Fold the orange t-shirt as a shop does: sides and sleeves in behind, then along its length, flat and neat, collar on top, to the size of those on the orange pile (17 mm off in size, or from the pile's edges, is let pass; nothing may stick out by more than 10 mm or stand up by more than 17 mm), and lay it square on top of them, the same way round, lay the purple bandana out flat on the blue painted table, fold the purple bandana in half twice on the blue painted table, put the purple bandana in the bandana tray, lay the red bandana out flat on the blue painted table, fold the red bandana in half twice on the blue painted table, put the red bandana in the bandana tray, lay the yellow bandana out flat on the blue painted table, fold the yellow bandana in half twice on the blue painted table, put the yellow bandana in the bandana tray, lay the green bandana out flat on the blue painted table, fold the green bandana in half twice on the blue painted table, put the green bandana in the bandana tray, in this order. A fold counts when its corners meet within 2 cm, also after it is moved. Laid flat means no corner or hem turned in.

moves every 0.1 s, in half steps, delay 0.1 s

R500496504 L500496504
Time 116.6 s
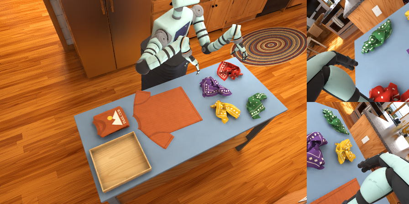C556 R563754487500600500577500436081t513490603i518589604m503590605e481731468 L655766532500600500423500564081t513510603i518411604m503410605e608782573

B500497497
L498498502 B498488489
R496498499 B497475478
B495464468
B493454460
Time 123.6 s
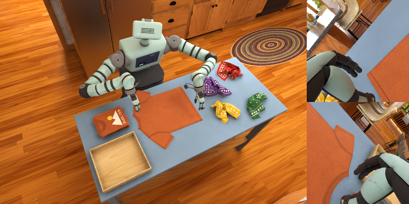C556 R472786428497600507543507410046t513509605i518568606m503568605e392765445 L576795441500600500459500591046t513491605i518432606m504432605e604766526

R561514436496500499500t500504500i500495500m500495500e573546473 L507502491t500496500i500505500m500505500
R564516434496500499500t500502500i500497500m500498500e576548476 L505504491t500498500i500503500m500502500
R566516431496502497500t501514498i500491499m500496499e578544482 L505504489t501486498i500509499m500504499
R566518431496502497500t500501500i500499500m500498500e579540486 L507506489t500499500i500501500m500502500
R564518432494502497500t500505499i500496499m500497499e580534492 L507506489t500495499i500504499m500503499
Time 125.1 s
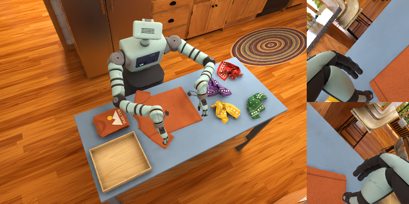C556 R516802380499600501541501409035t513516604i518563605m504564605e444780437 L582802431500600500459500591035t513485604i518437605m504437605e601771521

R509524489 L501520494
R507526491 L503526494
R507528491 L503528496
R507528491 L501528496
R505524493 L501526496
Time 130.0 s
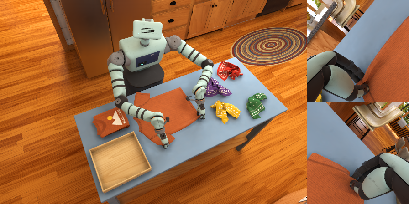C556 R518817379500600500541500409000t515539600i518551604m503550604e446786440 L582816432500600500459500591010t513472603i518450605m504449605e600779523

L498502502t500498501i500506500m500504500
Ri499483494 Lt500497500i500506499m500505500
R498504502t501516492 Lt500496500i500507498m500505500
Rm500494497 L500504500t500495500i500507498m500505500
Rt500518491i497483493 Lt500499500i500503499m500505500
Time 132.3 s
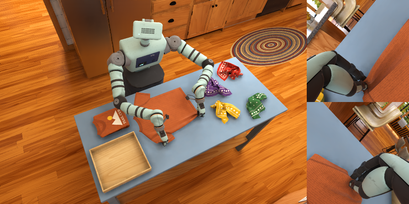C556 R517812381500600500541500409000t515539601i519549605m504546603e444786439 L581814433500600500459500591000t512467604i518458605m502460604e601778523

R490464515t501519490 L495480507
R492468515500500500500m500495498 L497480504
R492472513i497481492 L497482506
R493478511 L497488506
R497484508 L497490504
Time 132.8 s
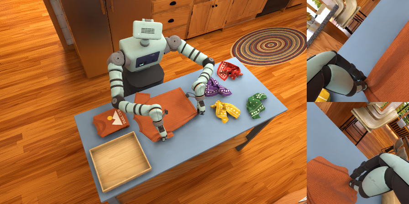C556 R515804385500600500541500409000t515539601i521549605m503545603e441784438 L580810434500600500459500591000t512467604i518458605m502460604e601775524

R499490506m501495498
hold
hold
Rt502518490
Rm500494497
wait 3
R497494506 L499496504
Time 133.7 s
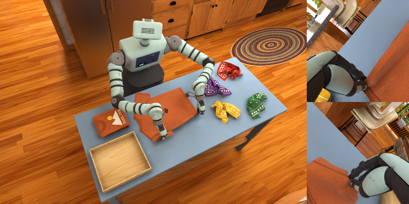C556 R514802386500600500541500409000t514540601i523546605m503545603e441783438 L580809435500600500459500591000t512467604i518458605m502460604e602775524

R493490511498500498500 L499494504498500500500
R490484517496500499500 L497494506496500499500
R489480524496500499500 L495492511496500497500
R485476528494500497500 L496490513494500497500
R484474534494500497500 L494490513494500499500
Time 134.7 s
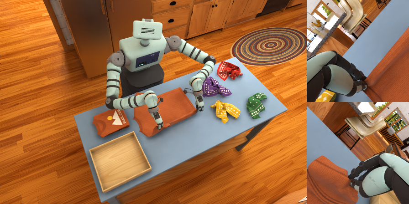C556 R508792399505599489541488410000t514540601i523546605m503545603e431785438 L578806439505599489459512591000t512467604i518458605m502460604e604775529

R483478540491500495500 L494492515491500495500
R484484536493500495500 L496494515492500497500
R484490532494500497500 L496494513492500497500
R486496530494500497500 L493496511492500497500
R486500530494500497500 L493498511492500497500
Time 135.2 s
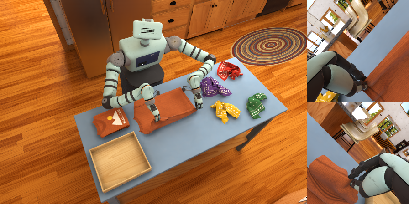C556 R504788409509598481540479411000t514540601i523546605m503545603e425786438 L577805443508598481460521589000t512467604i518458605m502460604e606776534

R486504530492500497500 L496500513492500497500
R486508530492500497500 L496500513491500495500
R486512532492500497500 L494500513491500495500
R486516532492500497500 L494502513491500495500
R486516532491500495500 L494504513491500495500
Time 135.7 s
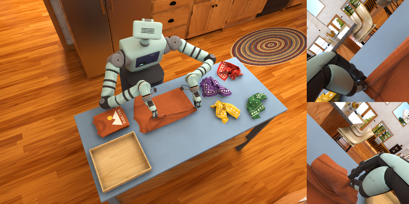C556 R501791416512596473539471413000t514540601i523546605m503545603e420789440 L576805445511596473461529587000t512467604i518458605m502460604e607778537

R486516532489500495500t502518490 L496502513489500495500
R488518530490500497500 L496502513489500495500
R487520528492500497500 L493502511491500495500
R487522528494500497500 L493504511492500497500
R485522524494500497500 L491502507492500497500
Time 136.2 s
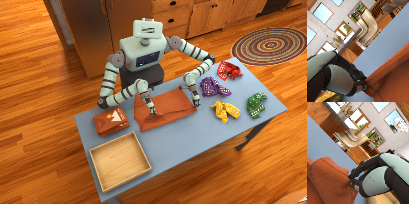C556 R497796425516592464538461416000t514540601i523545605m503545603e415795444 L575807448516592464462540584000t512467604i518458605m502460604e607782541

R496500499500500500500 L497496494504500500500
hold
hold
hold
hold
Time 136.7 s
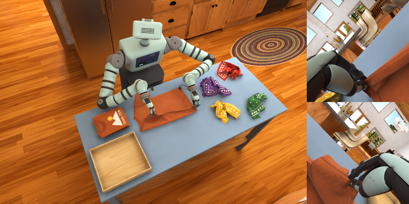C556 R497797424516592464538461416000t514540601i523545605m503545603e414796444 L575807448516592465463539584000t512467604i518458605m502460604e607782541

hold
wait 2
Re496490497
Re484452482
Re476416473
R498496502e478402472
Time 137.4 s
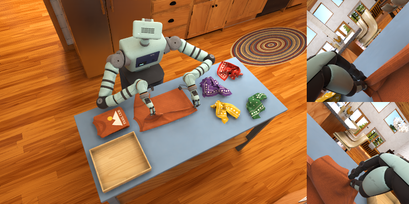C556 R497797424516592464538460416000t514540601i523545605m503545603e413791443 L575807448516592465463539584000t512467604i518458605m502460604e607782541

Re483400478
Re490408485
Re497412490
Re501422494
R498496502
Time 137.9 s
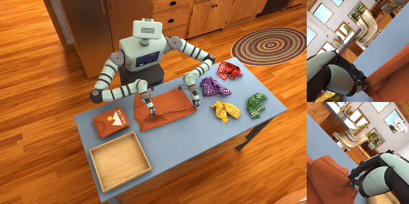C556 R497797424516592463538460416000t514540601i523545605m503545603e409765437 L575807448516592465463539584000t512467604i518458605m502460604e607782541

L498496502
hold
hold
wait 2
R500500502e500494500 L500500502
Re500490504 Le494496503
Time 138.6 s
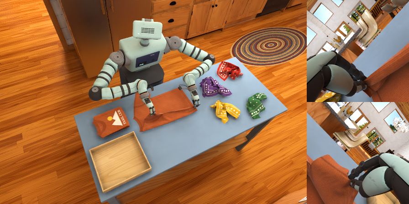C556 R497797424516592464538461416000t514540601i523545605m503545603e409760437 L575807448516592465463539584000t512467604i518458605m502460604e607782541

Re499490506 Le493490505
Re499490510 Le489484507
R498500502e499486512 L498500502e487480508
R498500502e499482512 Le485478510
Re500482514 Le485478510
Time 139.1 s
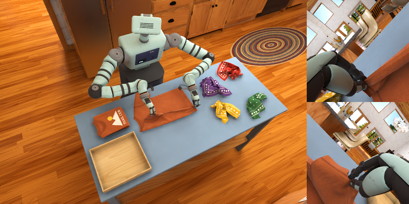C556 R497797424516592464538460416000t514540601i523545605m503545603e409756439 L575807448516592464463539584000t512467604i518458605m502460604e605778543

Re502482514 Le483476510
Re502480514 L498498502e485476508
R498498502e501482512 Le487478506
R498496502e501484510 Le488482503
Re503486508 L500496502e490484503
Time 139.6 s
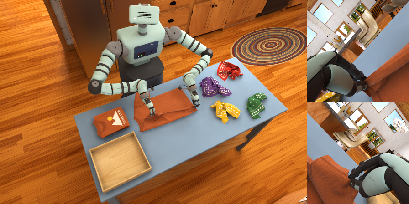C556 R497797424516592464538461416000t514540601i523545605m503545603e409751443 L575807448516592464463539584000t512467604i518458605m502460604e601772546

R500496502e501490506 Le492488503
L498494500
L498496500
hold
L500494502
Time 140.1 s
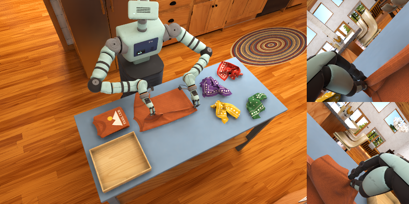C556 R497797424516592464538461416000t514540601i523545605m503545603e409749444 L575807448516592465463539584000t512467604i518458605m502460604e599769546

hold
hold
hold
R500492498 L500494500
R501486494
R505480489502498500500 L500494498
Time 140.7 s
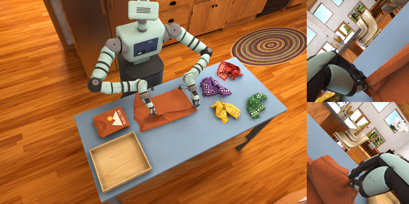C556 R497796424516592464538461416000t514540601i523545605m503545603e409749444 L575807448516592465463539584000t512467604i518458605m502460604e599769546

R506474487 L501492496500498502500
R508470483502498500500 L503490494502498502500
R509470479502498502500 L503490492502498502500
R509470477502498502500 L503490492502496502500
R509472477504498501500 L505490491502496502500
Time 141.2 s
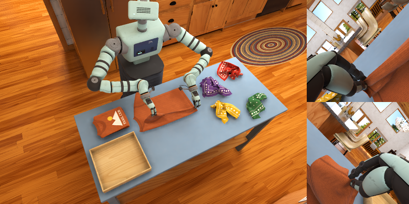C556 R499790419516593466540463416000t514540601i523545605m503545603e410744444 L576806446515593466461537584000t512467604i518458605m502460604e599768545

R511478478504498501500 L503492492504498501500
R511484478504498501500 L503494492504498501500
R511492478504498501500 L503496492504498501500
R509498479506500501500e514490496 L505498491506500503500
R511502474508500503500 L507500491508500503500
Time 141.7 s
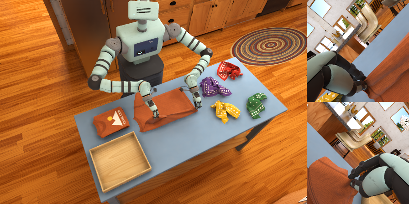C556 R502786412515594471542467415000t514540601i523545605m503545603e412741443 L577805443514594470458533584000t512467604i518458605m502460604e598767541

R513504474509500505500 L507500489509500505500
R513506474509500505500 L505502489511500505500
R513506474511500505500 L505502489511500505500
R511506476509500505500 L505502491509500505500
R510506481507500505500 L503500492509500505500
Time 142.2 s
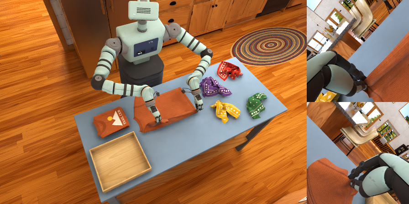C556 R506789405511597480543477413000t514540601i523545605m503545603e417739442 L579807440510597479457523587000t512467604i518458605m502460604e597765537

R506504487506500503500 L501498494506500503500
R503500494 L502498498
R500498498
R500496502500500500500 L498496502500500500500
hold
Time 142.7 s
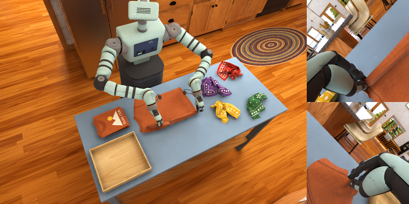C556 R508791401508598484544482412000t514540601i523545605m503545603e421739441 L579807438508598484456518588000t512467604i518458605m502460604e596764535

hold
R498498502
hold
hold
R500498502
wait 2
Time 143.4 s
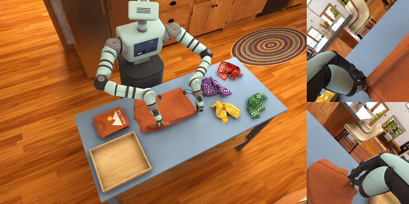C556 R508791401508598484544482412000t514540601i523545605m503545603e421739441 L579807438508598484456518588000t512467604i518458605m502460604e596764535

hold
R498496502
hold
R500498500
R502500498502500500500 L500498502
R503504494
R505506491502500502500 L500500500
R506508487504500503500 L502500500
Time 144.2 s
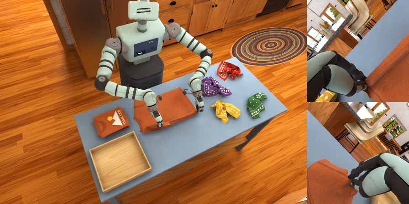C556 R509792400508599486544484412000t514540601i523545605m503545603e422740441 L579808438508598484456518588000t512467604i518458605m502460604e596764535

R508510485504500501500 L502500500502500500500
R510512483504500501500 L500500500
R510512483504500503500 L500500500
R510510485504498501500 L500500500500498500500
R508508487504500501500 L500498500e497494494
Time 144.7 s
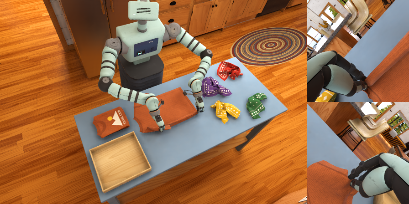C556 R511796395505599490544489411000t514541601i523545605m503545603e427742441 L580809438508599485456517588000t512467604i518458605m502460604e596764534

R505506489502500502500 L500498500
R503502494
R502502498500500500500 L500498502
R500498500
hold
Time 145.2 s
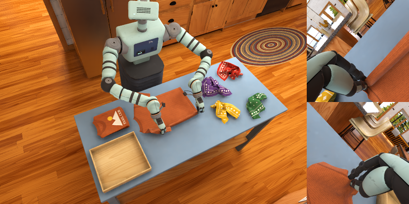C556 R513798393504600492545491411000t514541601i523545605m503545603e431743441 L580809437508599485456517588000t512467604i518458605m502460604e596763534

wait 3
R498496502
hold
hold
R497494504
R495492509 L497496504498500500500
R494490513496500499500 L497496506
R492490517494500497500 L497494508496500499500
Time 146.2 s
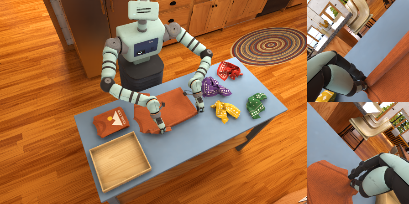C556 R512797393504600492545491411000t514541601i523545605m503545603e430743441 L580809438508598484456518588000t512467604i518458605m502460604e596764534

R488490520494500497500 L495494509494500497500
R487488522494500497500e482492500 L493494509494500497500
R485488524494500497500 L493494511494500497500
R483488526492500497500 L493494511494500497500
R483488528491500495500 L495496511494500497500
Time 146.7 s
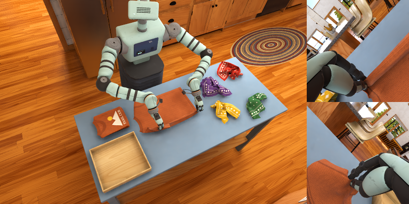C556 R509795398507599485544483412000t514541601i523545605m503545603e424741441 L579808440510597479456524587000t512467604i518458605m502460604e597765537

R485490528491500495500 L495496511494500497500
R485492526492500497500 L495496511494500497500
R485494526492500497500 L495496511492500497500
R485498528494500497500 L495496511492502497500
R485500528494500497500 L493498511494502497500
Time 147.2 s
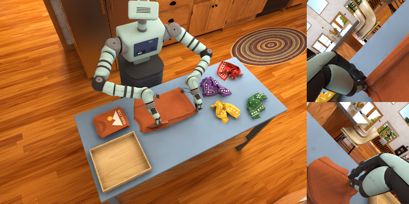C556 R505793405511597477543474414000t514541601i523545605m503545603e417742442 L578808442513595472457531585000t512467604i518458605m502460604e597767540

R485502528491500495500 L493498509494500497500
R485506528491500495500 L495500509493498495500
R484508530491500495500e486512504 L495500511493500495500
R484510530489500495500e486512504 L493500511494500497500
R484512530489500495500 L495500511494500497500
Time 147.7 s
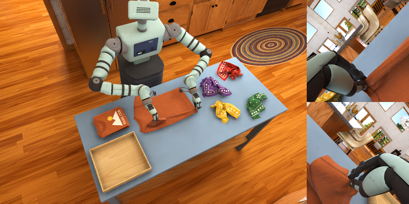C556 R501795413516594469542465416000t514541601i523545605m503545603e412745443 L577808444517593466459538583000t512467604i518458605m502460604e598770543

R486512530491500495500 L495500511492500497500
R486514530491500495500 L495500511492500497500
R485514528492500497500 L495502511494500497500
R487514526492500497500 L495502509494500497500
R487514526494500497500 L495502509494500497500
